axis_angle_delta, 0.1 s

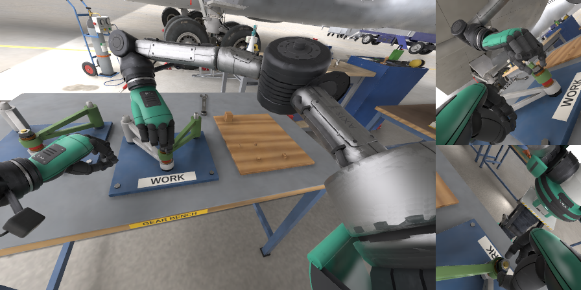R 503 -118 91, -1 1 -100, -100 -8 1, 14, tips 15 27 124, 15 68 125, 6 44 74, -10 40 66, -22 40 59. L 532 10 55, 36 -47 -80, -48 65 -59, 0, tips 15 -41 123, 21 -51 125, 4 -50 125, -12 -51 122, -27 -53 110. Base. Head -31 30. Camera 169 -46 372, 62 -45 -64, -51 -86 11

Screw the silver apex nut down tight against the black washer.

right position: 0.1 -0.1 0.1; rotation: -0.23 -0.11 0.97 2.2; gripper: 1.4; thumb: 0.0 0.0 0.0; index: 0.0 0.0 0.0; middle: 0.0 0.0 0.0; ring: 0.0 0.0 0.0; little: 0.1 0.0 -0.1
left position: 0.0 0.0 0.0; thumb: 0.1 -0.3 -0.1; index: 0.0 0.2 -0.1; middle: 0.0 0.0 0.0; ring: 0.0 0.0 0.0; little: 0.0 0.0 0.0
base: 0.0 0.0 0.0
